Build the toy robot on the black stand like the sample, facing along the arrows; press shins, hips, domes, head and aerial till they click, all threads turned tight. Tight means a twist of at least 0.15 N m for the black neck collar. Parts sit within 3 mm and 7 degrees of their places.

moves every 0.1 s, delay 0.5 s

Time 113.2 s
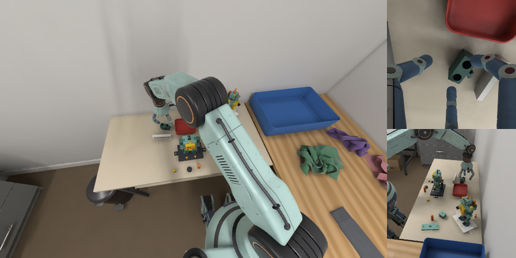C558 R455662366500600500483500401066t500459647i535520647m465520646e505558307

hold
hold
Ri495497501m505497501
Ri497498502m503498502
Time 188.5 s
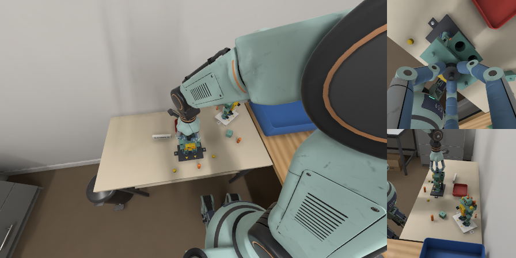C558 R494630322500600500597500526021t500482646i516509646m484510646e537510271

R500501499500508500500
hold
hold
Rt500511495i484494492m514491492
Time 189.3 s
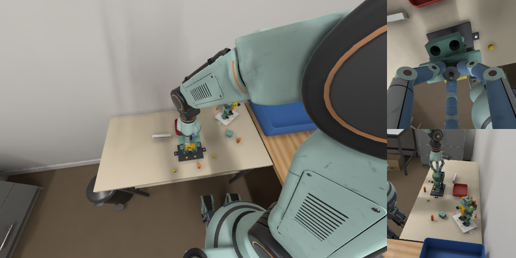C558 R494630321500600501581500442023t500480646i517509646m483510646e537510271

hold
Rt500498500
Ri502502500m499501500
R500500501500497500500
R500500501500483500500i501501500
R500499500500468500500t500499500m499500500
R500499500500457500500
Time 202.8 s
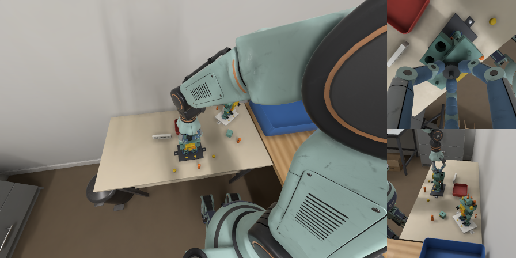C558 R494630321500600500536500407023t500481646i517510646m483510647e537510271

R500502500500535500500i484492492
R500501500500544500500t500511495m516491491
R500501500500548500500t500512494i482491490m518490490
R500501500500548500500t500514493i480490489m520489488
R501501500500549500500t500515493i480489488m520488488
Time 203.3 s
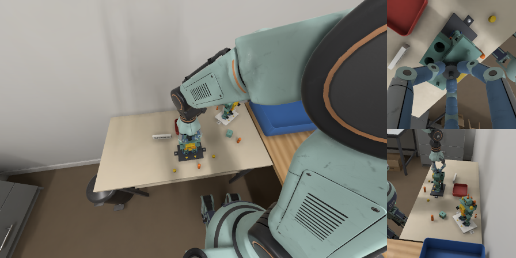C558 R494631321500600500514500401022t500481646i516509646m484509646e537510271

R500501500500549500500i480489489
R500501500499548500500
R500501500499548500500
R500501500500549500500
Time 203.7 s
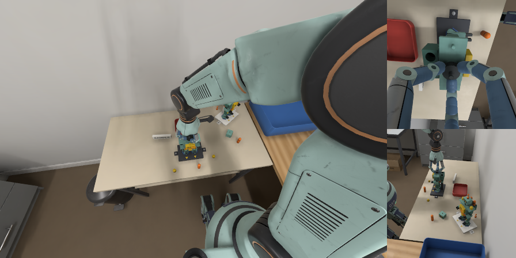C558 R494631321500600500454500411021t500481646i516509646m484510646e537510271

R500501500500548500500
R500501500500549500500
R500501500500549500500
R500501499500548500500
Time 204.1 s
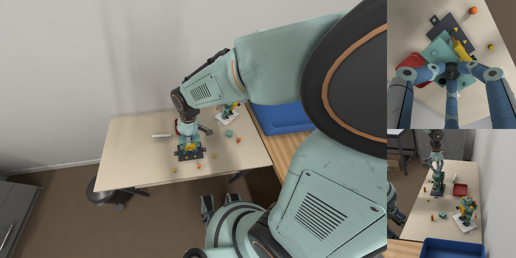C558 R494631321500600500404500474021t500481646i515509646m484509646e537510271

R500501499500548500500
R500501499500549500500
R500501499500549501500
R500501499500546501500
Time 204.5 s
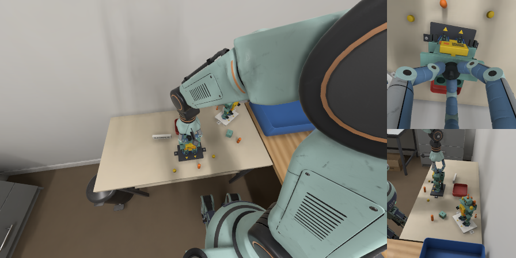C558 R494631322500600500407500537021t500481646i516509646m484509646e537510271

R499501500499542500500
R499501500499529500500t500514493i478492488m518485488
R498501500500514500500i476494488m516484489
hold
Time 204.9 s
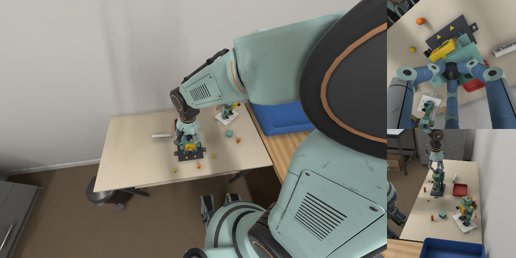C558 R494631322500600501455500589021t500481646i516508646m485510646e537510271

Ri475496488m514483489
R498501500
R499501500500512500500i475497488m514481489
R499501499500532500500
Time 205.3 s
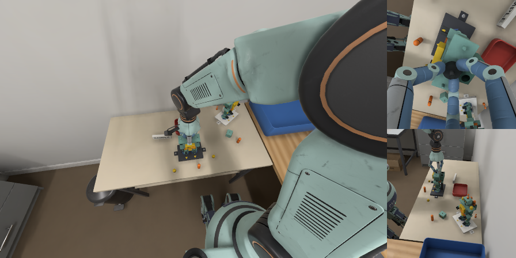C558 R494631322500600500497500600021t500481646i519505646m488512646e537510271

R500501499500534500500i474498488m513480489
R501501499500518500500i475501489m513478488
Rt501514494i474503489m512476488
Rt501514494i474504489m511475488
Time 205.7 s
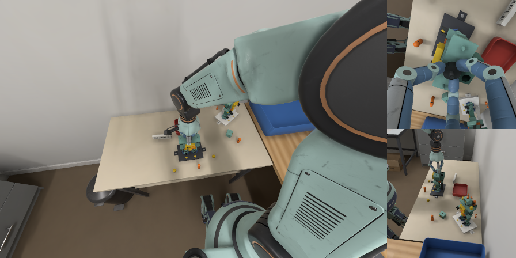C558 R494631322500600500504500600021t500481646i518505646m487512646e537510271

Rt501514494i473505489m511474488
Rt500507497i486502495m507487495
R501500499500501500500t500500499i500499500m501500500
R501499499t500498500i502501500m498501500
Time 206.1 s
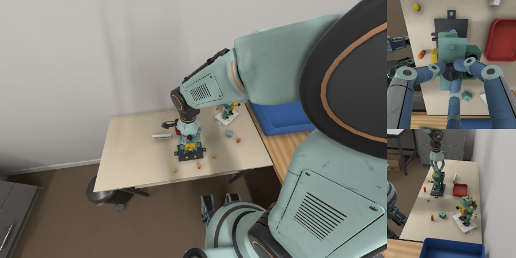C558 R494631321500600500535500594020t500482645i517503645m488514646e537510271

R500499500t500496500i503503500m496501500
Rt500494500i504506500m492501500
R499499500i504507500m491499500
Rt500497501i502507501
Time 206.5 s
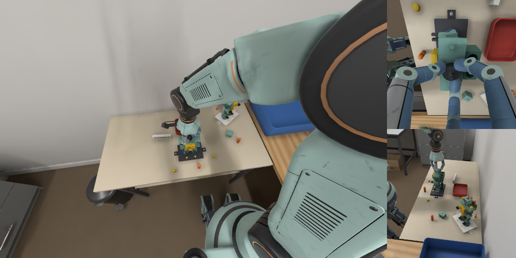C558 R494631321500600500535500594022t500481646i518502646m488515646e537510271

Ri500505501m496498501
hold
hold
Rm500499500
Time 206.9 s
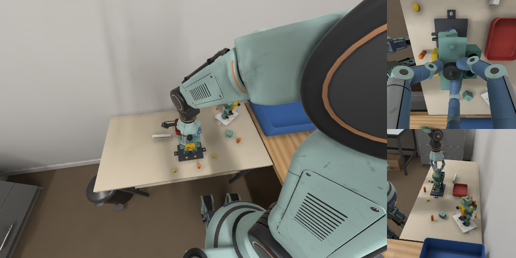C558 R494630321500600500536500593034t500475646i523508646m480515646e537510271

R501495500i500501500
R501486500
R508478498500497500500
R520474494500492500500
R533483492500487500500
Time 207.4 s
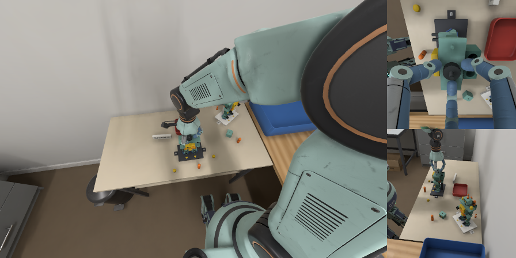C558 R494630321500600500535500593036t500474647i523512647m477514647e537510271

R543500490500483500500
R545518490499483499500
R540530491499485499500
R534537493500487499500
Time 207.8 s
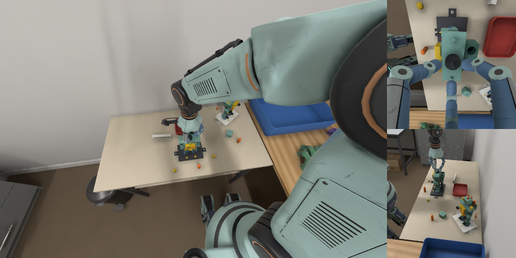C558 R500621320500600501528499596037t500474647i523513647m477513647e542507265

R529542494501489499500
R523547495500491499500
R515549497500494500500
R508550499
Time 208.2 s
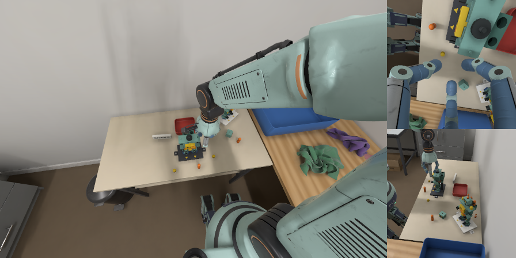C558 R519630316500600500504500600037t500474647i523513647m477513647e548505260

R503547500501499499500
R501539500
R500527500
R500515500
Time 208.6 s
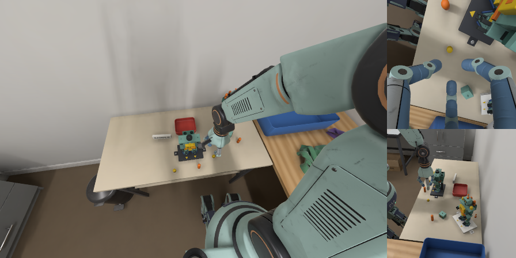C558 R527650314500600499492501600037t500474647i523513647m477513647e545510273

hold
hold
hold
R500500500
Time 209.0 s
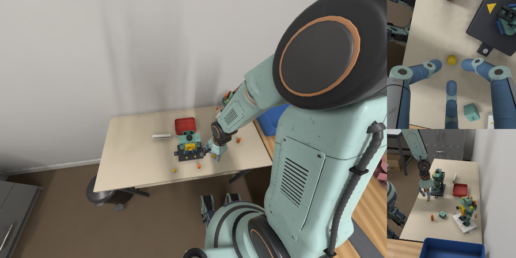C558 R528665314501600500491500600037t500474647i523513647m477513647e540519288

R500503500
R500509500
R500512500500500501500
R500511500
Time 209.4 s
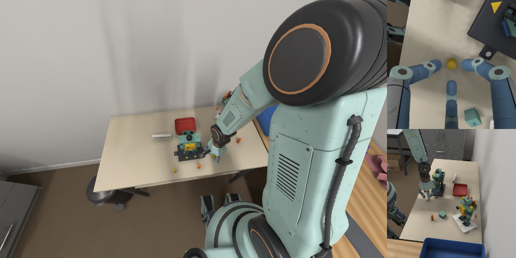C558 R528666314500600500491500600037t500474647i523513647m477513647e539520290

R500508500500500500500
hold
hold
hold
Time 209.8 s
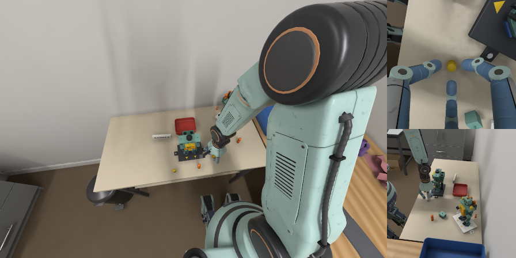C558 R528670314500600500491500600037t500474647i523513647m477513647e538522293

Rt500512500i489494500m511494500
hold
Rt500512500i489494500m511493500
Rt500503499i495497498m505497498
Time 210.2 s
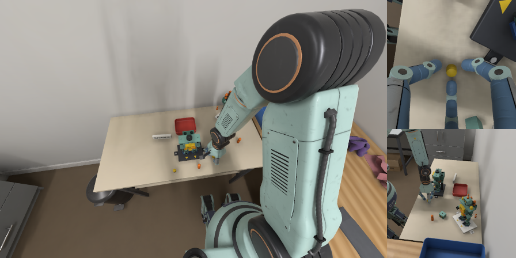C558 R528671314500600500491500600037t500474647i523513647m477513647e538524294

Rt500506497i492495495m508495495
Rt500509495i489493493m512493493
Ri490494494m511494494
hold
hold
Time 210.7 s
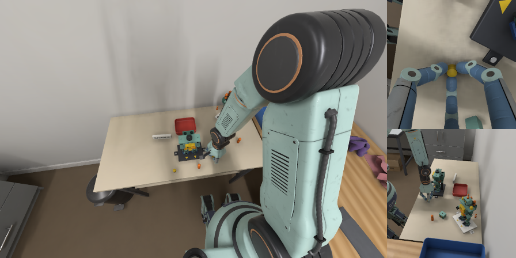C558 R528671314500600500491500600014t500486647i513508647m487508648e538524294

R500491500
R500480500
R500467499
R500456499
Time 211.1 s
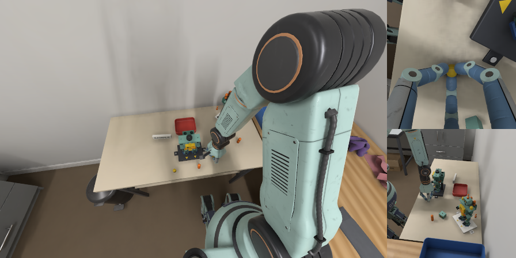C558 R528671314500600500491500600012t500486646i512507646m488507646e538524294

R499450499
R498449500
R492449501499498500500
R484451502499497500500
